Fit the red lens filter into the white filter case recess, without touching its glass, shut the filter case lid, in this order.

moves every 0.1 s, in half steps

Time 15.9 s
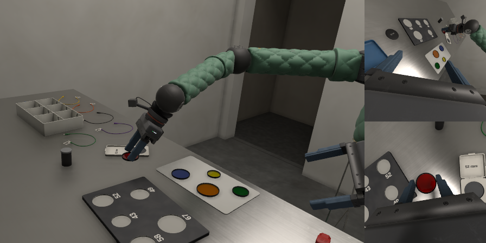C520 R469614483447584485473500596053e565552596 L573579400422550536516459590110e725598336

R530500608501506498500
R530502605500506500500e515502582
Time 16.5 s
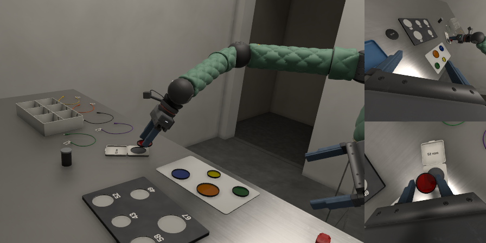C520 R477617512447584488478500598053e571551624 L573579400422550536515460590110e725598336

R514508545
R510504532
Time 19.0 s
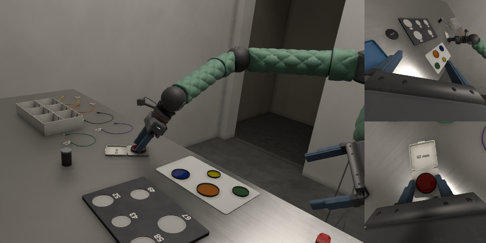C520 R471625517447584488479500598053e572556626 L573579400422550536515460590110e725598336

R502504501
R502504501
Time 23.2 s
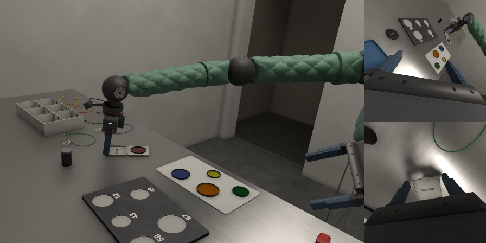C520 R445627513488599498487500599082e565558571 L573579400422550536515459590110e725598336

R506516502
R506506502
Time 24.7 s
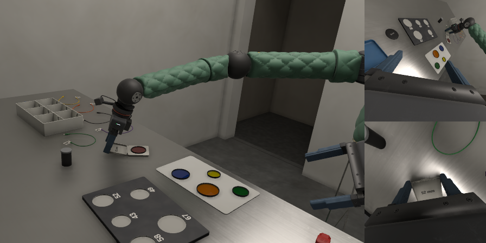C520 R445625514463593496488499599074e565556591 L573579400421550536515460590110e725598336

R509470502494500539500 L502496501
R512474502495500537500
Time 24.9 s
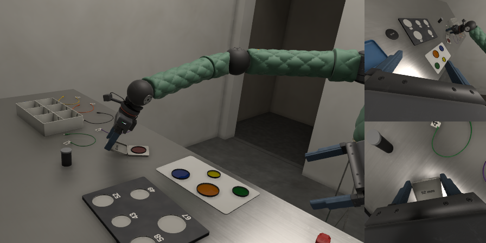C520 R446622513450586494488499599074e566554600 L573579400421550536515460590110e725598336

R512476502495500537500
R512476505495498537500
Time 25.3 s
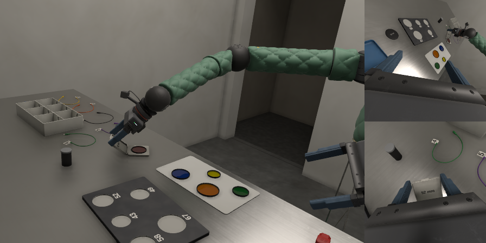C520 R449617514427568491487499599074e568553613 L573579400422550536516460590110e725598336

R516478503494500539500
R519480505494500539500e510526526
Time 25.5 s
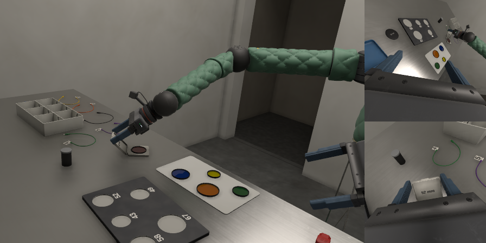C520 R450615514418557490487500599074e570554618 L573579400422550536515459590110e725598336

R520482504494500539500
R520484504495500540500
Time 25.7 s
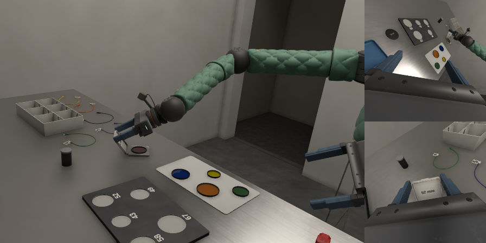C520 R452613514411544489487500599074e571557622 L573579400422550536515459590110e725598336

R522484502495500540500
R522486505495500540500
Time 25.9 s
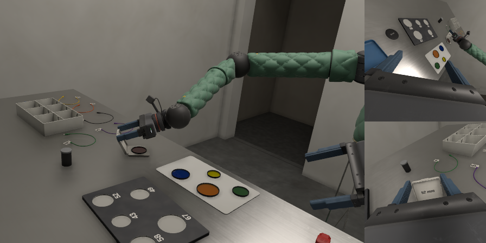C520 R455612514405530488487500599074e572562624 L573579400422550536515459590110e725598336

R523486506495500540500
R523490506495500540500
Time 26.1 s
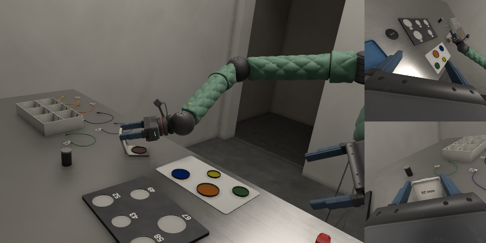C520 R457611515402515487487500599074e574568627 L573579400422550536515460590110e725598336

R525492505495500537500
R519496505495500532500
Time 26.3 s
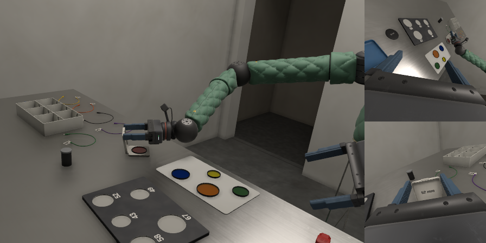C520 R460610515401502487487500599074e576573628 L573579400422550536515460590110e725598336

R516500506497500526500
R516500506
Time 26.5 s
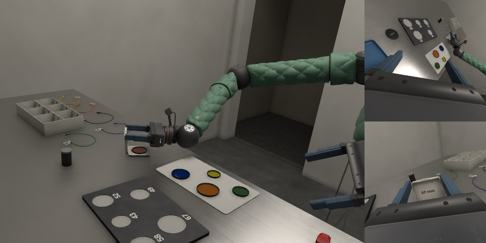C520 R461610515401494486486500599074e577577628 L573579400422550536515459590110e725598336

R518502507500502500500
R518502507501502493500
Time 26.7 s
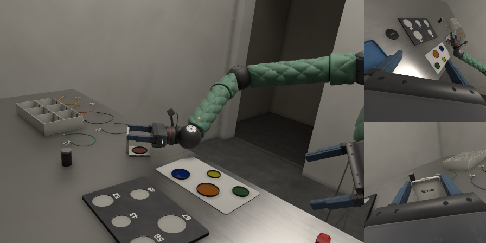C520 R463610515401495487487500599074e577578629 L573579400422550536515459590110e725598336

R521504507502500491500
R521504507502500488500e499488504
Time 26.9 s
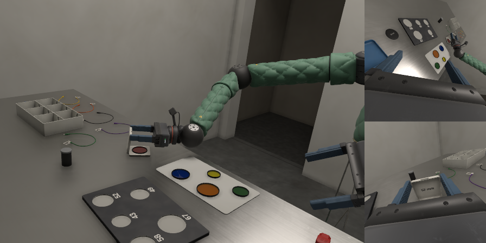C520 R465611516401498487487500599074e578577630 L573579400422550536515459590110e725598336

R522506505501500486500
R525508505501502486500
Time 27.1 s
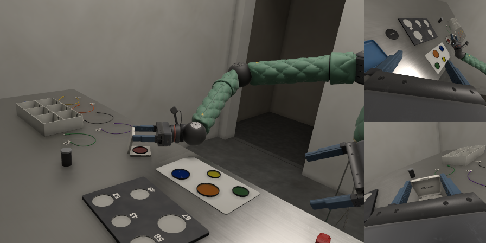C520 R468612516401503487487500599074e578575632 L573579400422550536515460590110e725598336

R531512507503502484500
R531514507503500477500
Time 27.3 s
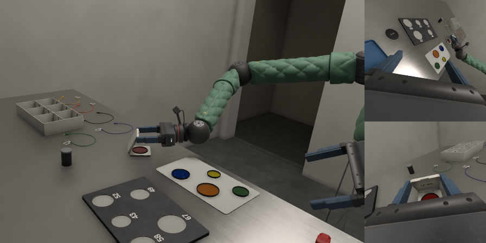C520 R471613517401510488487500599074e578575633 L573579400422550536515459590110e725598336

R533518507504500467500
R535524505504500464500
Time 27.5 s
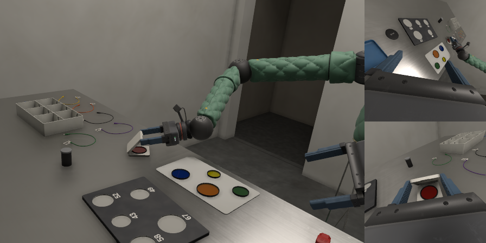C520 R475616517403523488487500599074e578572635 L573579400422550536515460590110e725598336

R533532507504500464500
R527536504505500465500
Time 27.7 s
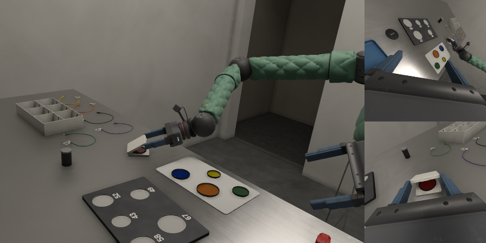C520 R478620518407536488487500599074e579570637 L573579400422550536515459590110e725598336

R522536505505500465500e490474490
R516532503504500464500
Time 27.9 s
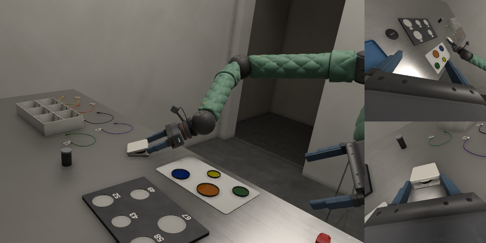C520 R480624518413547489487500599074e578567636 L573579400422550536515460590110e725598336

R509524502505500463500
R504514501505500463500
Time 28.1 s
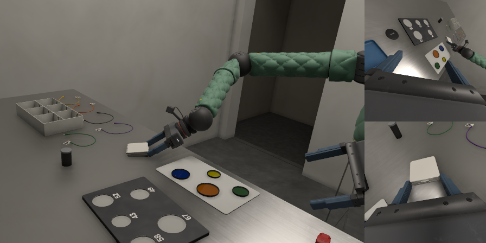C520 R480627518420559490487500599074e577563635 L573579400422550536515460590110e725598336

R503504503505500465500
R503500503502500478500
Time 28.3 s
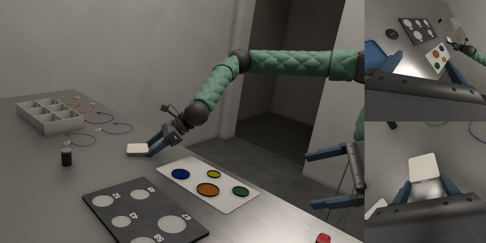C520 R481627518428568491487500599074e576560634 L573579400422550536515459590110e725598336

hold
hold
hold
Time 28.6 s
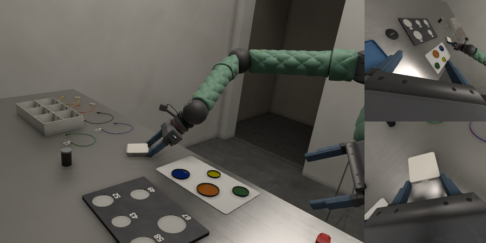C520 R481628518429569491487500599074e576559633 L573579400422550536515460590110e725598336

hold
R500496500
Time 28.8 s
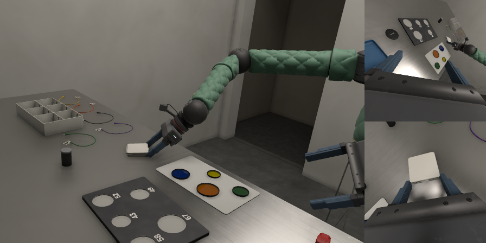C520 R481628518429569491487500599074e576559633 L573579400422550536515460590110e725598336

hold
hold
R502496501
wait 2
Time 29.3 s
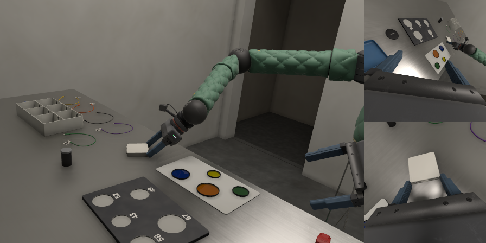C520 R480628518428569491487500599074e575559633 L573579400422550536515460590110e725598336

R502496501500500500516
hold
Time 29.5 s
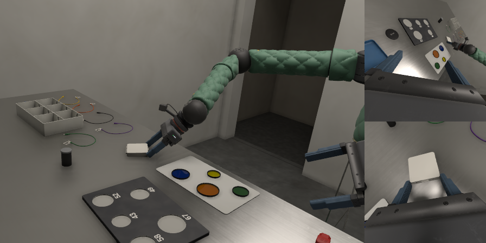C520 R480627518429569491487500599082e575559633 L573579400422550536515460590110e725598336

hold
hold
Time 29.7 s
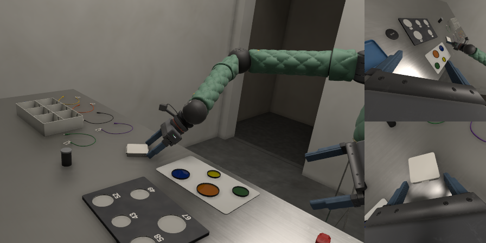C520 R480627518429569491487500599090e575559633 L573579400422550536515460590110e725598336

R507486504
R516464506
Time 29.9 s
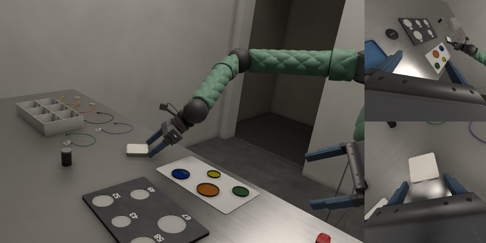C520 R481625518429569491487500599090e575559633 L573579400422550536515459590110e725598336

R527444504
R539434506
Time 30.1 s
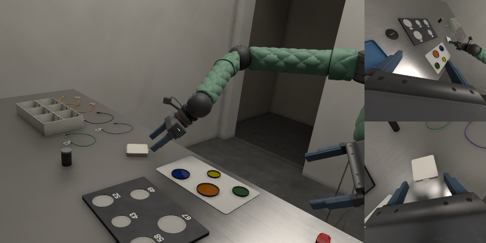C520 R485619518428569491487500599090e576556635 L573579400422550536515460590110e725598336

R545428508500500497500
R548426508
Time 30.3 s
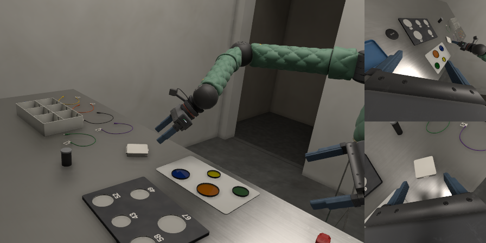C520 R490611519429570491487500599090e577552639 L573579400422550536515459590110e725598336

R542434506e504464511
R532454505501500498500
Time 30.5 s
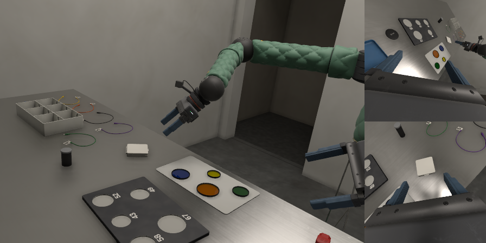C520 R494605519429570491487500599090e578548641 L573579400421550536515460590110e725598336

R519472502 L502498501
hold
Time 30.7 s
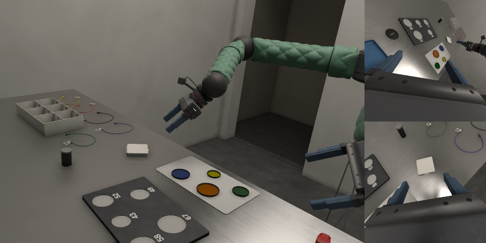C520 R495603520430570491487500599090e579546642 L573579400422550536515459590110e725598336

R503496503
hold
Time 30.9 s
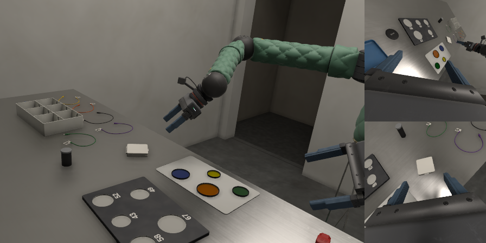C520 R495603520430571491487500599090e579545642 L573579400422550536515459590110e725598336

hold
hold
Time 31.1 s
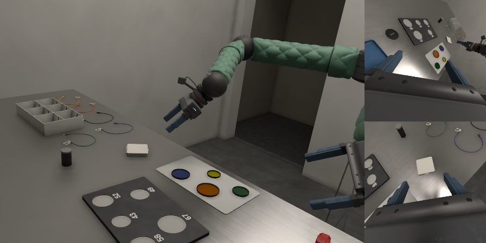C520 R495603520430571491487500599090e579545642 L573579400422550536515460590110e725598336

hold
hold
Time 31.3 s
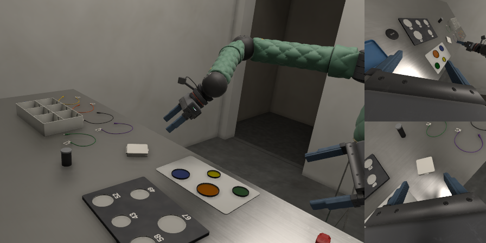C520 R496603520430571491487500599090e579545642 L573579400422550536515460590110e725598336

hold
hold
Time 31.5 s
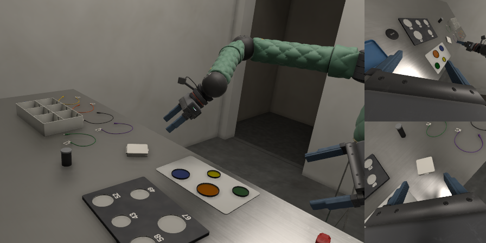C520 R495603520430571491487500599090e579545642 L573579400422550536515459590110e725598336

done
